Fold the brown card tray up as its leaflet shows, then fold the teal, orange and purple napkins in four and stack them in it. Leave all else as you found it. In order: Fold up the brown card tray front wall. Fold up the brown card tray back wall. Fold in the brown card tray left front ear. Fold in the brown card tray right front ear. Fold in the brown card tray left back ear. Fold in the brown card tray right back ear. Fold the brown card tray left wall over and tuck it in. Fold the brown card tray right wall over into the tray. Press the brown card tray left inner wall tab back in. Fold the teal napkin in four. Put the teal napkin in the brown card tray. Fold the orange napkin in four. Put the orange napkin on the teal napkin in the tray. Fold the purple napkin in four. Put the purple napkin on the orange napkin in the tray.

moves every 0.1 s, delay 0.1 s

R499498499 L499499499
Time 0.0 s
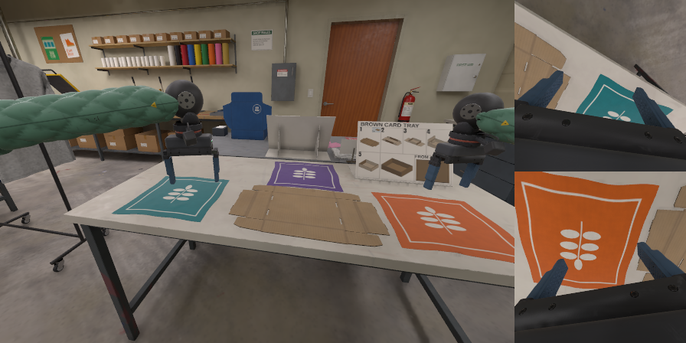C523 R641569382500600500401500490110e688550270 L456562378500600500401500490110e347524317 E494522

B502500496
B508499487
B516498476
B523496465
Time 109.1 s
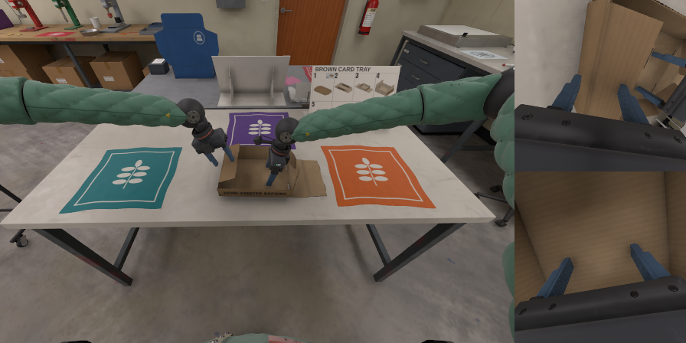C546 R511646388474596501503500600090e634544344 L470629389538593499593462497058e345538329 E500545

hold
L502499499500500502503
L502499499500500504497
L503501499500500506500
L502503499500500507500
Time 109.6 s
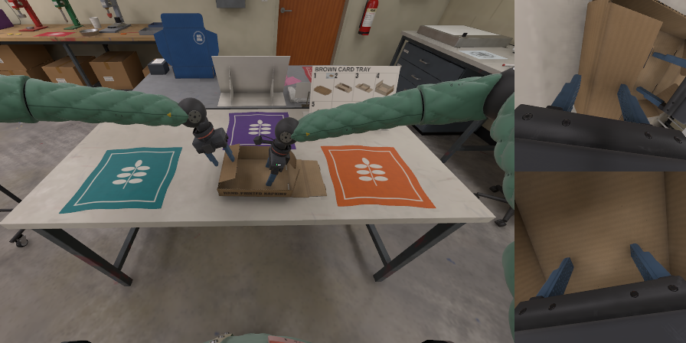C546 R511646388474596501503500600090e634544344 L470629389535594499594465497055e346537330 E500545

L502504499500500507500
L502505499500500507497
L502506499500500508500
L501507499500500508500
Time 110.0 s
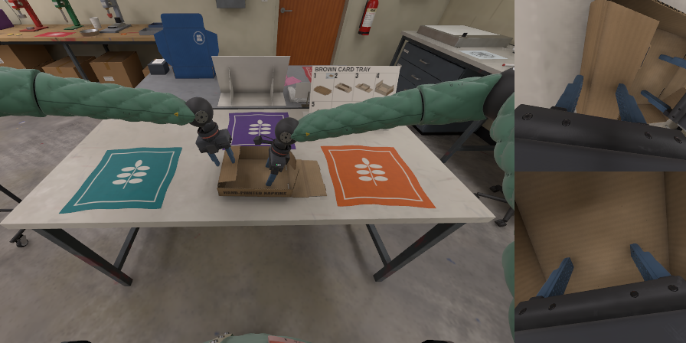C546 R511646388474596501503500600090e634544344 L471630389526597500596474497052e351534334 E500545

L500508499500500508500
L500510499500500508500
L500509499500500508500
L501512499500500509497
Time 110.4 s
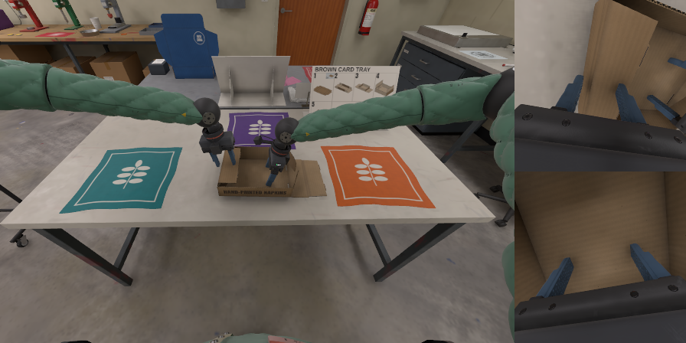C545 R511646388474596501503500600090e634544345 L471632389516599500599484497052e355532338 E500545

L500515499500500509500
L499517499500500509500
hold
hold
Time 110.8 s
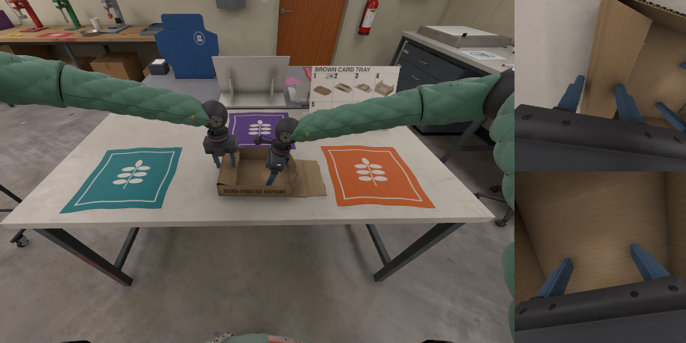C546 R511646388474596501503500600090e634544344 L471636389505600500600495497049e362530342 E500545

hold
hold
hold
hold
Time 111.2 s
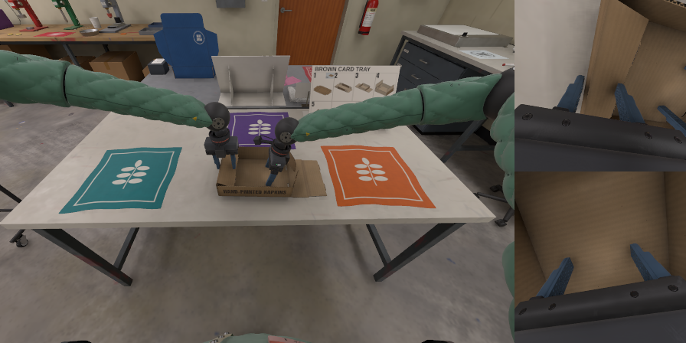C546 R511646387473596501503500600090e634544344 L471636389504600500600496497049e362530342 E500545

L499503498500500503497e510500507
L499506498500500504493e511499508
L499507499500500503500
L497507499500500501494
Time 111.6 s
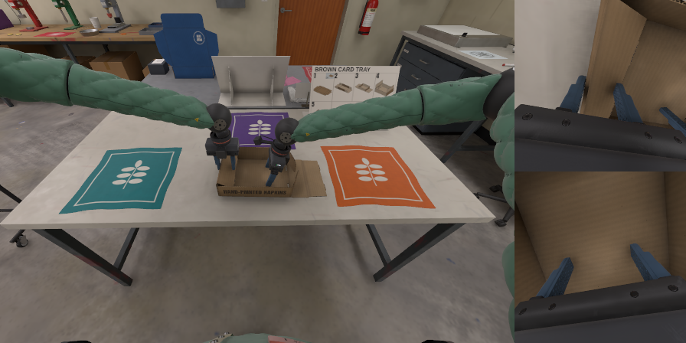C546 R511646387473596501503500600090e634544344 L470637389501600500600499497043e364529343 E500545

L497507499500500501495
L497508499500500500494
L497508499
L496507499500500500491
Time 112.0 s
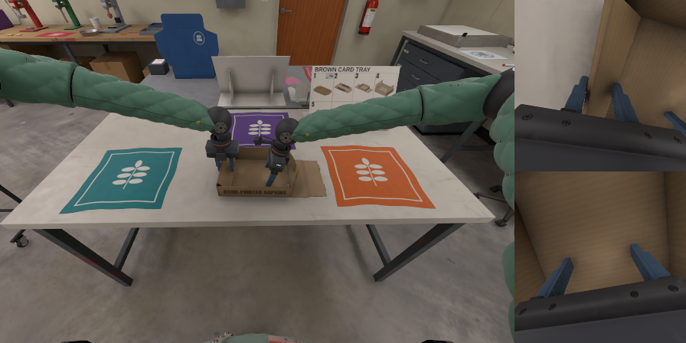C546 R511647388473596501503500600090e634544344 L470640389500600501600500497038e364530344 E500545

L497506499
L497506499500499501493
L496506499
L497505499500500500500
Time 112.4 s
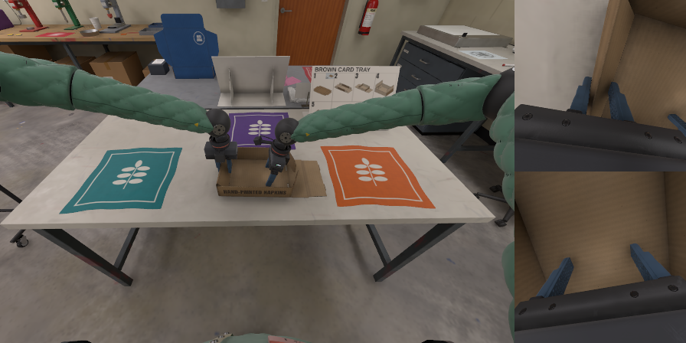C546 R511647388473596501503500600090e634544344 L468641389500600501600500498027e364531343 E500545

hold
hold
L498501499
hold
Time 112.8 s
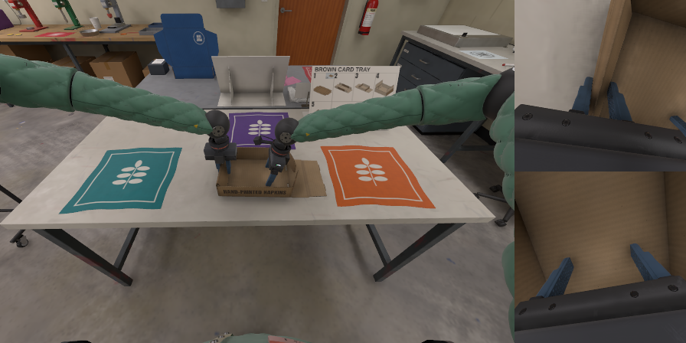C546 R511646388473596501503500600090e634544344 L468642389501600500600499497025e363532343 E500545

hold
hold
hold
R500499499 L500499499500500500500
hold
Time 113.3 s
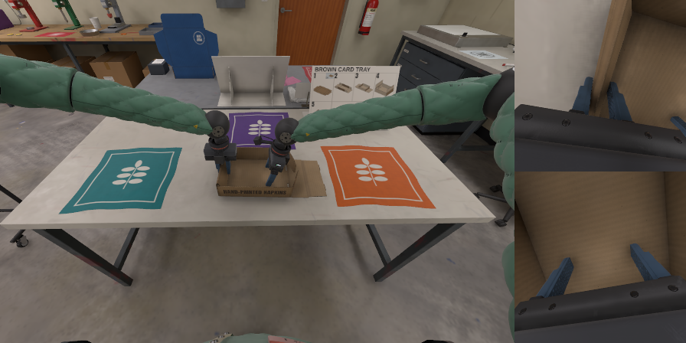C546 R511646387473596501503500600090e634544344 L468643389501600500600499497024e363532343 E500545

hold
hold
hold
L497500499500500501476
L495501499
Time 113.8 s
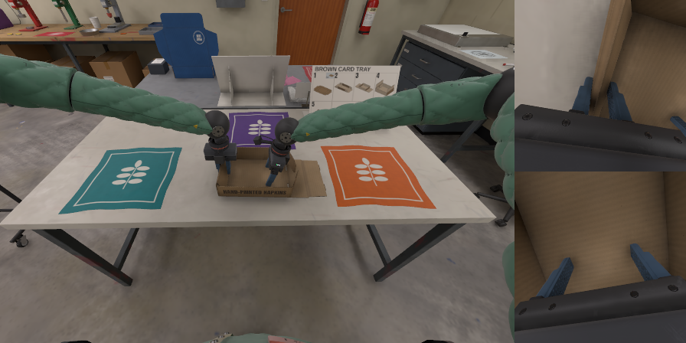C546 R511646387474596501503500600090e634543344 L468643388501600500600499497025e363531342 E500545

L495502499500500501500
L496502498
hold
L498502499
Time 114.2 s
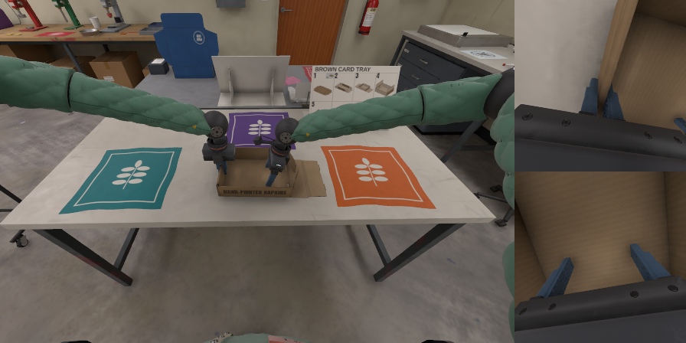C546 R511646387473596501503500600090e634544344 L466643388500600500600500497009e362532342 E500545

L499502499
hold
hold
hold
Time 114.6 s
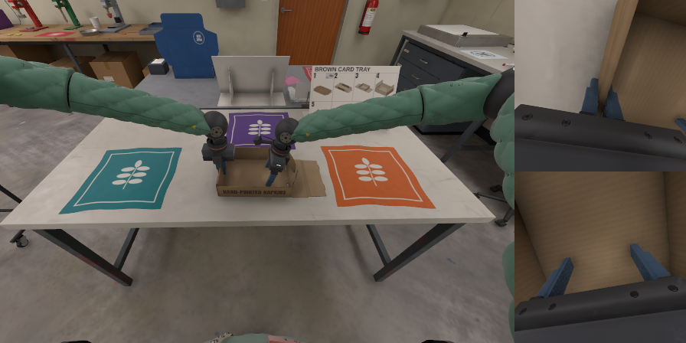C546 R511646387473596501503500600090e634544344 L466643388500600500600500497008e362532342 E500545

hold
hold
hold
L499501499500500500510
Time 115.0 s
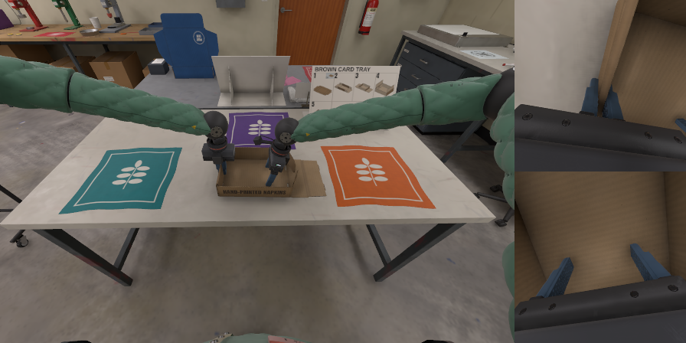C546 R511646387473596501503500600090e634544344 L466643388500600500600500497008e362532342 E500545

L499500499500500500512
L500499499
L501498499500500500509
hold
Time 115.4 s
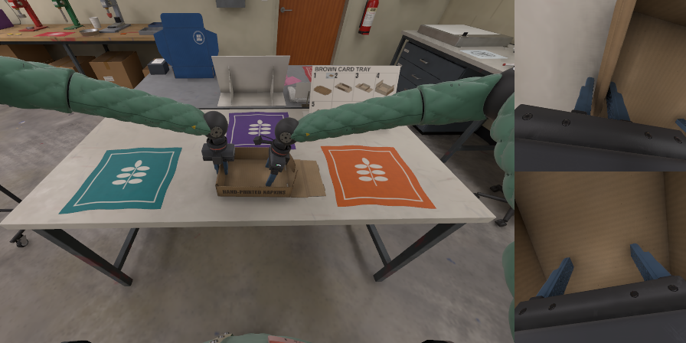C546 R511646387474596501503500600090e634544344 L466643388500600500600500497021e362532342 E500545

hold
hold
hold
hold
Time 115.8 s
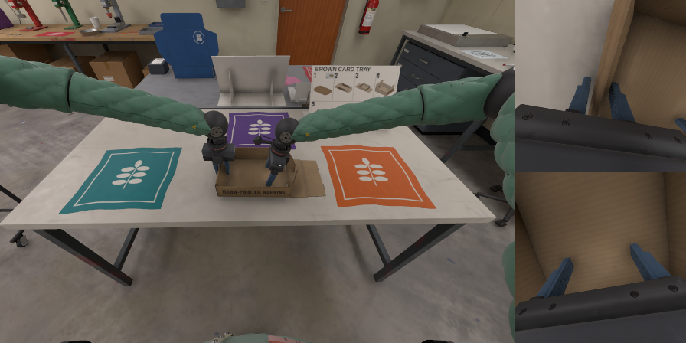C546 R511646387473596501503500600090e634544344 L466643388500600500600500497030e362532342 E500545

L499499499500500500495
L497499499
hold
L499499499500500500495
hold
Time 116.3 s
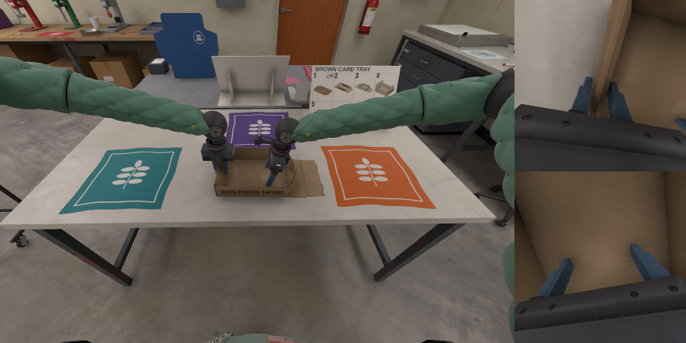C546 R511646387473596501503500600090e634544344 L465643388500600500600500497022e361532341 E500545

L500499499500500501495
hold
L500498499500501500495
hold
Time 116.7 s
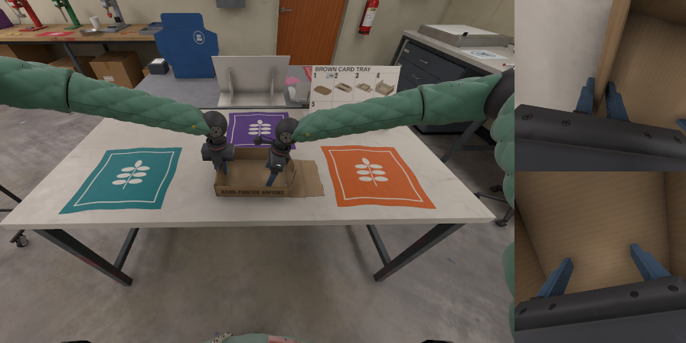C546 R511646387474596501503500600090e634543344 L465643388500600500600500497016e361532341 E500545

L501499499500500500495
hold
L501498499500500500496
hold
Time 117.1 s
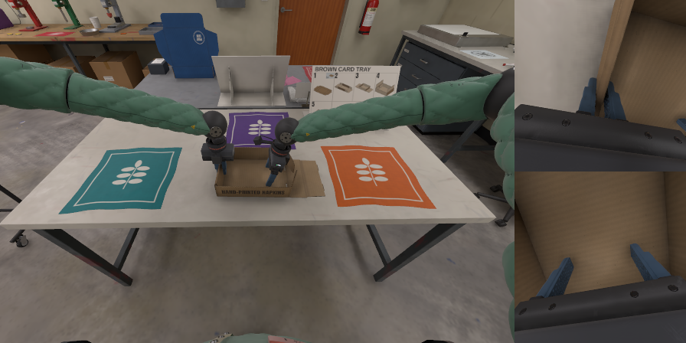C546 R511646387474596501503500600090e634543344 L465643388500600500600500497013e361532341 E500545

L500499498500500500497
L500499498500500500497
L501498499500500500497
R500499499500500500485 L501498499500500500497
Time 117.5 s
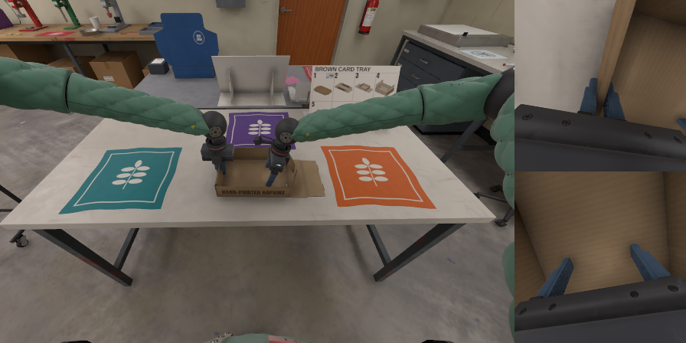C546 R511646387474596501503500600090e634543344 L465643388500600500600500497011e361532341 E500545

R500492499 L501499499500500500497
R500482499500500501480
R497476498502500500500 L500498499500500500497
R491478496504501500490
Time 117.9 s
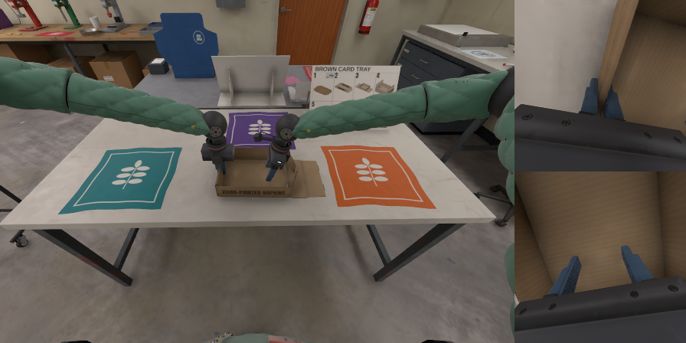C546 R510640387473596502503499600064e634541343 L465643388500600500600500497009e361532341 E500545

R485481494506501500500
R482484492508500499491e485488508
R480486492509500499500e483488509
R479485492509500499490e483490509
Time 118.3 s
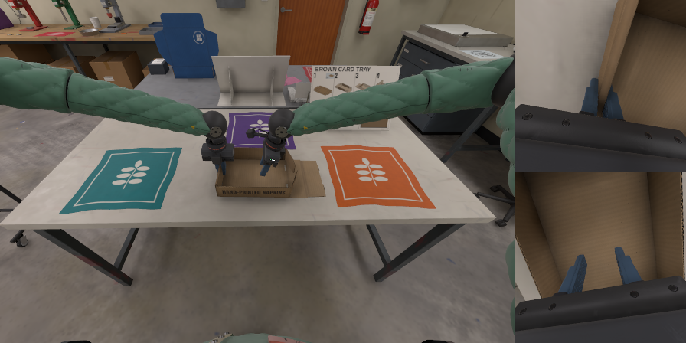C546 R503634384474596513503488599045e630534345 L465643388500600500600500497009e361532341 E500545

R481486492508500499500e482493509
R481485492508500499491e481492509
R480485492509500499500e481493509
R480485492509500500492e480495509
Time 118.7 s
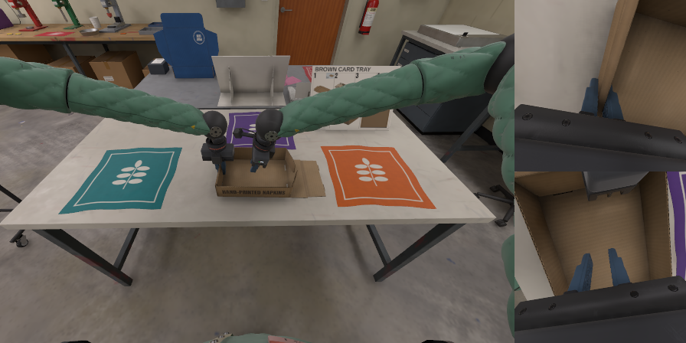C546 R495628382476594523503477597026e625530347 L465643388500600500600500497009e362532341 E500545

R480486492509500500500e480495509
R480488491508500499493
R479492490509500499500
R479497489510500500496
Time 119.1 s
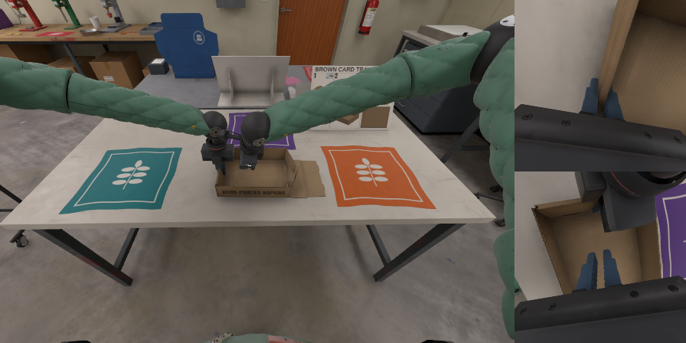C546 R486623379477591535503465593011e616527351 L465643388500600500600500497009e362532342 E500545

R479500488510500500500
R479500488510500500495e473507512
R479501488509500500500e472505511
R479502489508500500500e472509511
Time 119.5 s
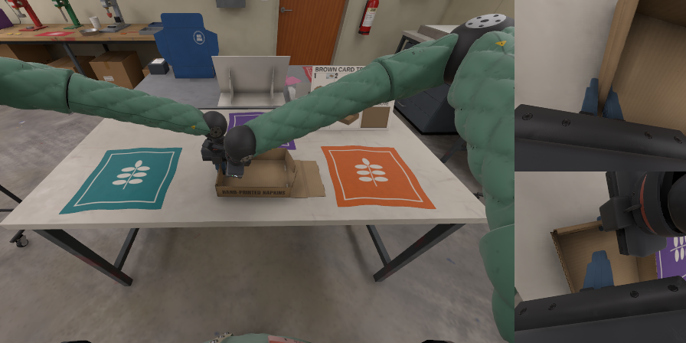C546 R475624373477584549503450586000e603528357 L465643388500600500600500497009e362532342 E500545

R478504493506500500500e472511510
R478507497e474511509
R484507498e483511507
R493501499e492505503
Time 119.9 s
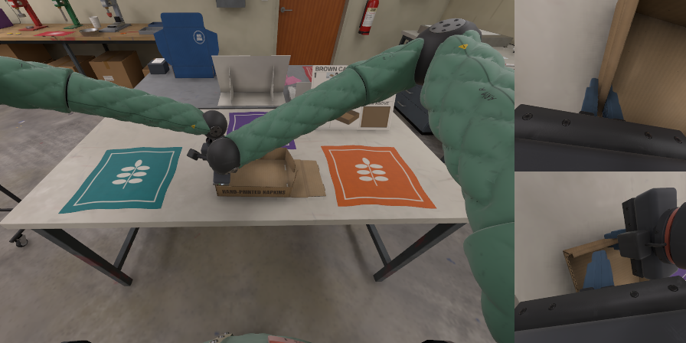C546 R467626372478581554502445584000e594530360 L466643388500600500600500497009e362532342 E500545

hold
hold
R501498499
hold
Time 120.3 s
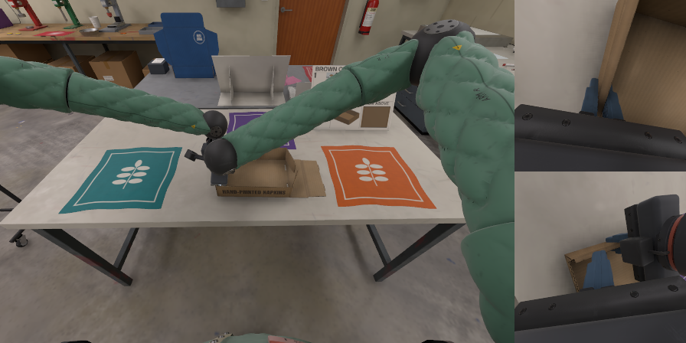C546 R466627372477581554502445584000e592530361 L466643388500600500600500497009e362532342 E500545

hold
R500499499
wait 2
R501499499
R501502499
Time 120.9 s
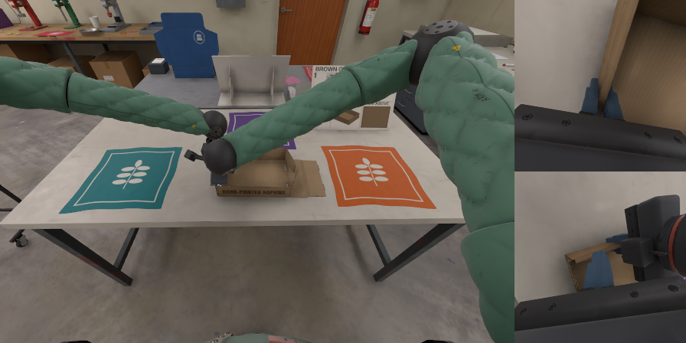C546 R466627372477581554502445584000e591531361 L466643388500600500600500497009e362532341 E500545

R501504499
R501505499
R500504499
R500503499 L501499499
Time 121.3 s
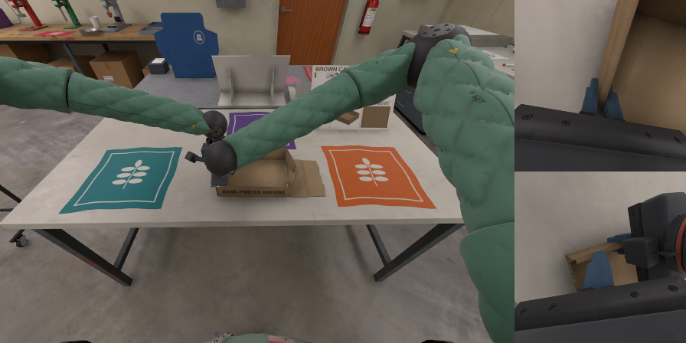C546 R466629372477581554502445584000e591532361 L466643388500600500600500497009e362532342 E500545

R501503499
R501504499 L501500499
R501505499 L501501499
R501506499 L501502499
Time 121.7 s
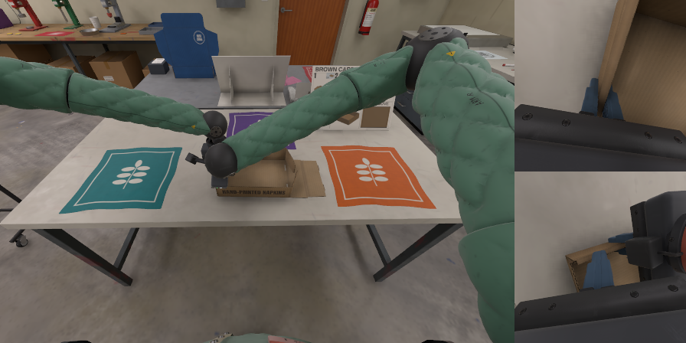C546 R466630372477581554503445583000e591533361 L465643388500600500600500497009e362532342 E500545

R501507499 L501503499
R501507499
R501507499
hold
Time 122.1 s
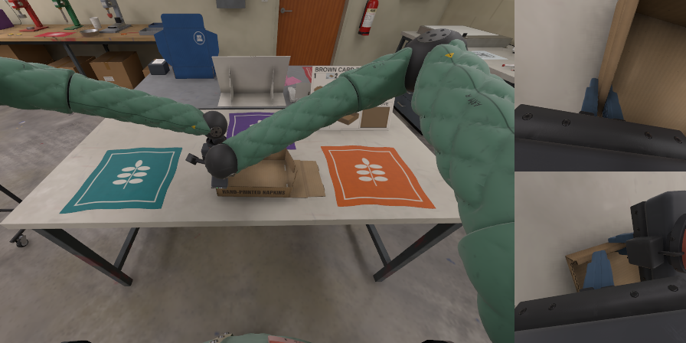C546 R465630373477580555503444583000e591534362 L465643389500600500600500497009e362532343 E500545

hold
R501503499 L501501499
R501499499 L501499499
R501497499
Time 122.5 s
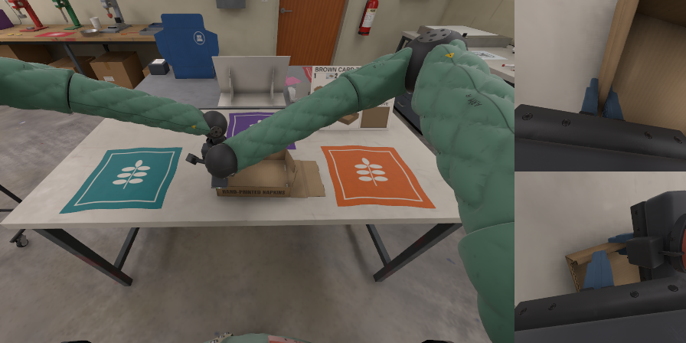C546 R465630373477581555503445583000e591534362 L465643389500600500600500497009e362532343 E500545

R501494499 L501498499500500500505
R501493499
R501494498 L501498498500500500512
hold
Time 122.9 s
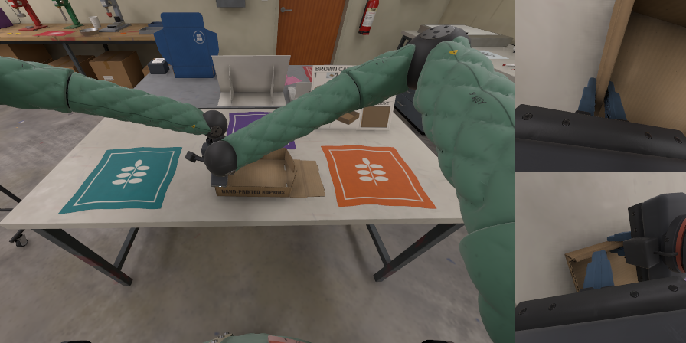C546 R466628372477581554502445584000e592532361 L466643388500600500600500497014e362532341 E500545

hold
hold
hold
hold
L500501499500500504504
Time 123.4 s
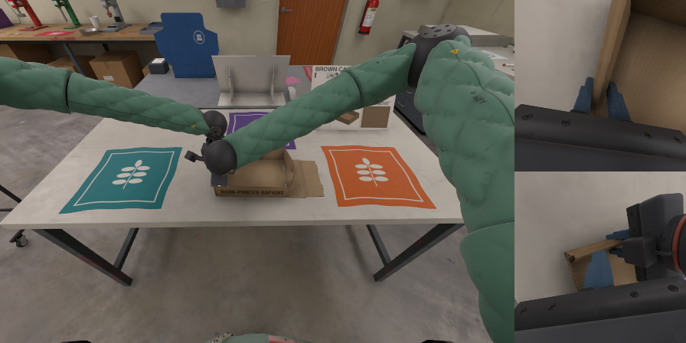C546 R466628372477581554502445584000e592532361 L466643388500600500600500497022e362532341 E500545

L498503499501500508500
L498504499501500510500e522495514
L498504499500500510494
L499503499500500508500
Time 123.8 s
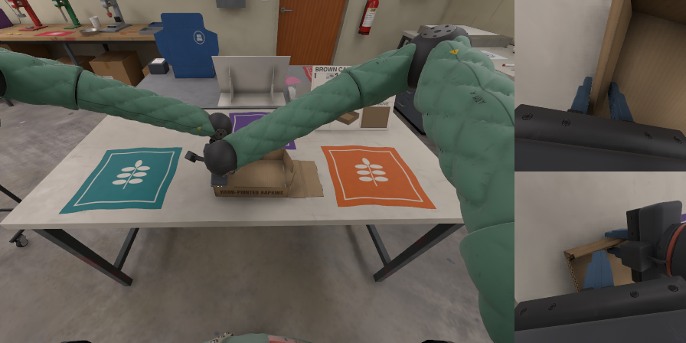C546 R466628372477581554502445584000e592533361 L465645388489599501599511497027e367530344 E500545

L499503498500500506494
hold
L501502498500500501494
hold
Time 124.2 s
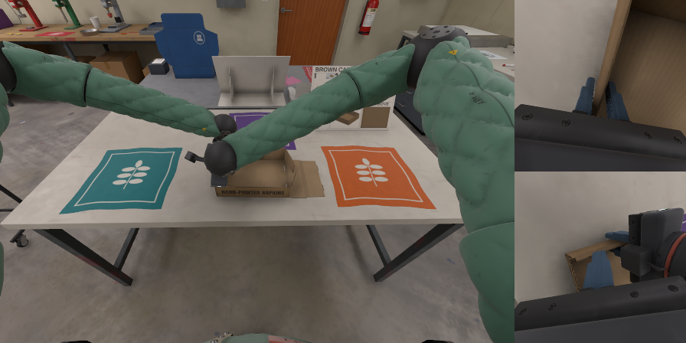C546 R465628372477581554502445584000e591533361 L464645389483599501599517497018e371528347 E500545

L501502498500500501494
R501498499
L501502498500500502494
hold
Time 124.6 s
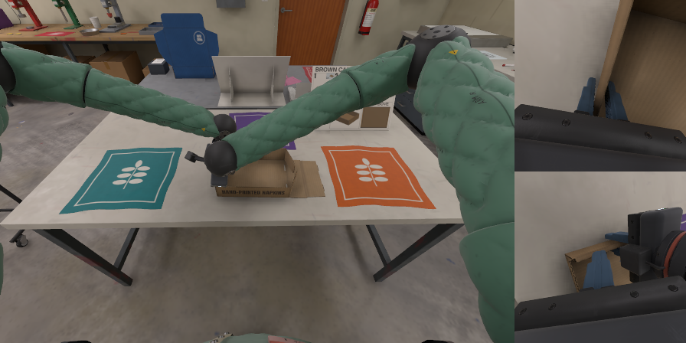C546 R466628372477581554502445584000e592533361 L464645389484599501599516497016e370529347 E500545

hold
hold
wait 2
R501501499
R501503499
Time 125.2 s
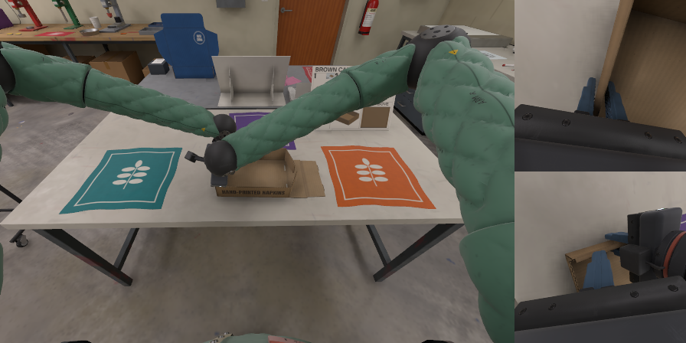C546 R466628372477581554502445584000e592533361 L464645389485599501599515497016e370529346 E500545

R501505499e498504501
R501504499
R501503499
R501505499
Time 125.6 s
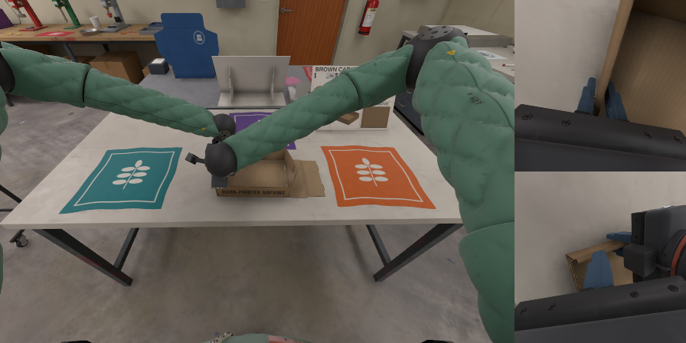C546 R466630372477581554503445584000e591533361 L464645389485599501599515497016e370529346 E500545

R501507499
R501508499
R501509499
R501510499
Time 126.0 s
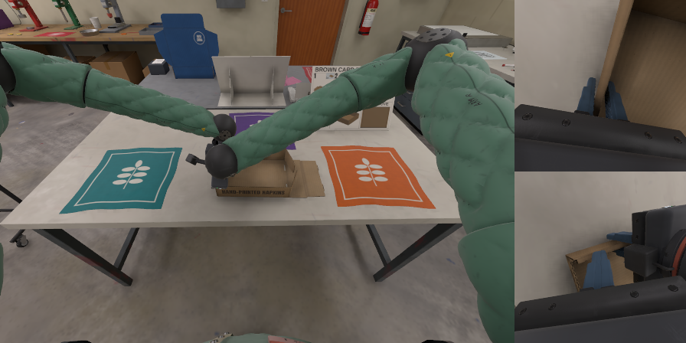C546 R465630373477581555503445583000e591534362 L464645389484599501599516497016e370529347 E500545

hold
hold
hold
L501500499500500501490
